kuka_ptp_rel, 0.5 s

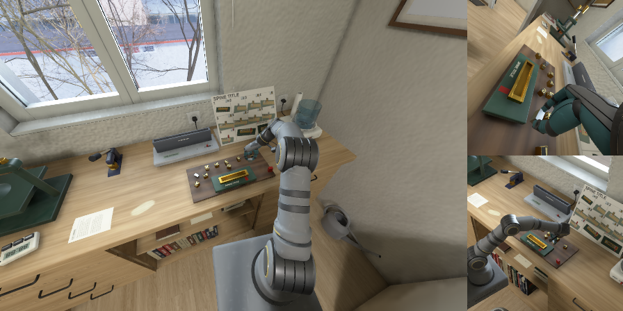R joints 18 41 1 78 37 69 -111, 532 -52 90, -1 -4 -100, 24 97 -4, 8, tips 13 25 105, 13 54 105, 6 37 54. Torso joints 570. Camera 19 142 683, 68 -14 -72, -20 -98 0

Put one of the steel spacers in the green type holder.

PTP_REL {A1 -21.50, A2 -17.22, A3 -5.91, A4 25.14, A5 -4.94, A6 -31.01, A7 47.38}
GRIP(0.0)
SET_middle({middle_x 0.0, middle_y 1.0, middle_z -0.6})
